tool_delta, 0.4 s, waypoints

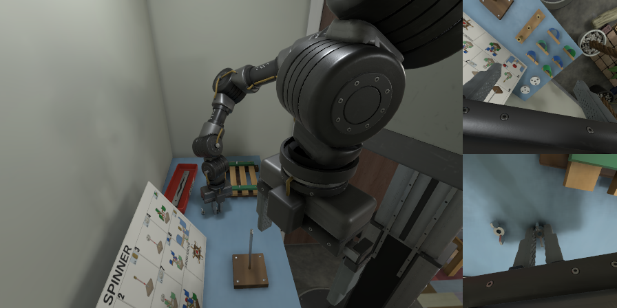R -61 673 664, 0 100 0, 91 0 42, 14. L 80 264 187, 0 100 0, 56 0 -83, 110. Base. Camera 687, 0 53 85, 100 1 0

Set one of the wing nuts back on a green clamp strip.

R507515432500500500486 L500500500 B500500500
